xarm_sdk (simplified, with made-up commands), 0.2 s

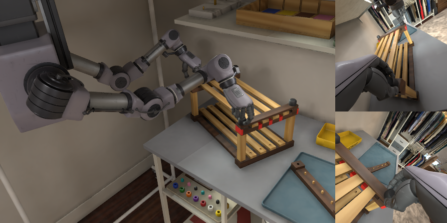R 664 -185 231, 0 -1 -100, 23 -97 1, 23, tips 15 28 125, 22 65 126, 5 67 125, -11 40 66, -27 38 59. L 648 213 230, 1 0 -100, -57 82 0, 23, tips 16 -28 124, 22 -65 125, 5 -65 126, -11 -40 65, -27 -38 59. Base. Camera 86 -1014 924, 27 80 -54, 92 -38 -11
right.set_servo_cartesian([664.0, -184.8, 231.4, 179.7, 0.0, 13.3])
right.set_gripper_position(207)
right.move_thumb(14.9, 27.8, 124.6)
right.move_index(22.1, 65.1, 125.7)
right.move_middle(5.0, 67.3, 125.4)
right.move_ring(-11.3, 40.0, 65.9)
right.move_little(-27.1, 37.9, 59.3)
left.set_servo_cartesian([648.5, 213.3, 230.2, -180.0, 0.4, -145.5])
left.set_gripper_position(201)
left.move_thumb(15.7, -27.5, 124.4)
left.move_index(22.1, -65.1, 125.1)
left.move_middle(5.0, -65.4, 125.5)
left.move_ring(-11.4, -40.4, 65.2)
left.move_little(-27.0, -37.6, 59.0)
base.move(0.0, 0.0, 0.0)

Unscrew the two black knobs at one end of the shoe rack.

right.set_servo_cartesian([663.4, -184.8, 230.4, 179.8, 0.0, 13.4])
right.set_gripper_position(64)
right.move_thumb(16.0, 42.6, 119.8)
right.move_index(21.1, 57.0, 123.0)
right.move_middle(5.0, 59.6, 122.8)
right.move_ring(-11.3, 40.0, 63.0)
right.move_little(-27.1, 37.9, 57.3)
left.set_servo_cartesian([648.5, 213.6, 230.9, -180.0, 0.2, -145.4])
left.set_gripper_position(62)
left.move_thumb(15.7, -41.4, 120.8)
left.move_index(21.1, -58.3, 123.9)
left.move_middle(5.0, -58.5, 123.2)
left.move_ring(-11.3, -40.4, 62.7)
left.move_little(-27.0, -37.6, 56.5)
